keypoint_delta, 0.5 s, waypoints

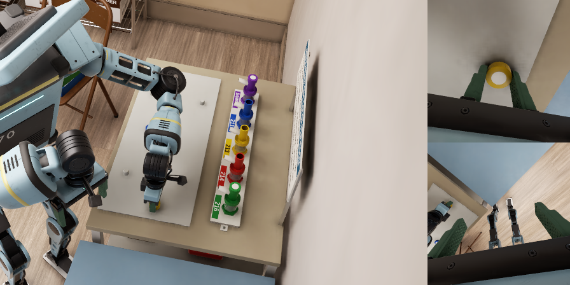R -189 1109 710, 0 100 0, -68 0 -73, 110. L -28 1510 996, 0 100 0, -18 0 -98, 37. Base. Camera 1534, 9 76 64, 99 -11 0

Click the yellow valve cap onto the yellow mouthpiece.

R500500500 L627418624520500508516499486 B500500500
